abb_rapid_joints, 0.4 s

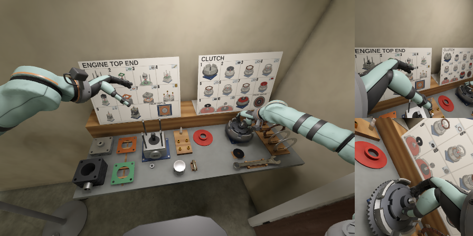R joints 32 73 -39 89 80 -48 15, 524 -420 921, 5 -11 -99, 94 33 1, 40, tips 13 13 104, 17 65 105, 3 65 105. L joints 58 65 -36 124 80 -61 108, 479 87 1195, 6 -78 -62, -100 -4 -4, 81, tips 13 10 103, 18 -89 104, 3 -89 105. Torso joints 315. Base. Camera 106 -13 1447, 69 -11 -71, -14 -99 1
T_ROB_R: MoveAbsJ [32.2,72.5,-39.5,89.3,80.3,-48.0,14.7], vmax, fine, tool0;
T_ROB_R: g_MoveTo 39.7;
T_ROB_R: Set_thumb [12.9,12.9,104.5];
T_ROB_R: Set_index [17.5,65.3,105.4];
T_ROB_R: Set_middle [3.1,65.1,105.0];
T_ROB_L: MoveAbsJ [57.6,64.7,-35.6,123.5,80.1,-61.0,108.1], vmax, fine, tool0;
T_ROB_L: g_MoveTo 80.6;
T_ROB_L: Set_thumb [12.7,10.3,103.3];
T_ROB_L: Set_index [17.8,-89.0,104.3];
T_ROB_L: Set_middle [3.4,-89.5,105.3];
Set_torso [315.2];
Set_base [0.0,0.0,0.0];

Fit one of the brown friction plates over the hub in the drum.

T_ROB_R: MoveAbsJ [33.4,75.2,-38.7,91.5,83.1,-50.5,15.9], vmax, fine, tool0;
T_ROB_R: g_MoveTo 39.8;
T_ROB_R: Set_thumb [13.1,12.6,104.5];
T_ROB_R: Set_index [17.4,65.2,105.5];
T_ROB_R: Set_middle [3.2,65.2,104.9];
